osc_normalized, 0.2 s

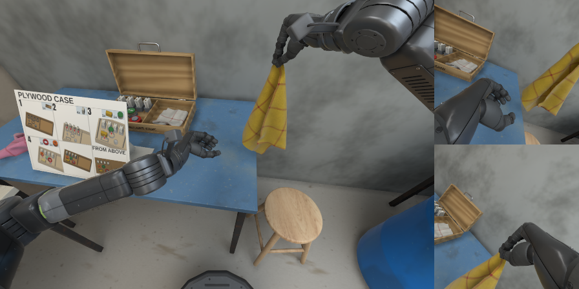R 558 -152 399, 48 13 -87, 84 22 50, 0, tips 15 40 125, 23 45 124, 8 50 126, -10 43 56, -22 42 51. L 466 7 179, 24 -83 -50, -96 -27 -2, 26, tips 15 -26 124, 21 -68 125, 4 -68 125, -13 -68 122, -28 -69 109. Base. Head 0 42. Camera 114 0 562, 69 0 -72, 0 -100 0

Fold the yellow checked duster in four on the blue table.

[-0.002, -0.001, 0.001, 0.000, 0.000, 0.000, 1.00, 0.000, 0.000, 0.000, 0.000, 0.000, 0.000, 0.000, 0.000, 0.000, 0.000, 0.000, 0.000, 0.000, 0.000, 0.000, 0.078, -0.230, -0.006, -0.188, -0.040, 0.028, 0.44, 0.000, 0.000, 0.000, 0.000, 0.000, 0.000, 0.000, 0.000, 0.000, 0.000, 0.000, 0.000, 0.000, 0.000, 0.000, 0.000, 0.000, 0.000, 0.000, 0.000]
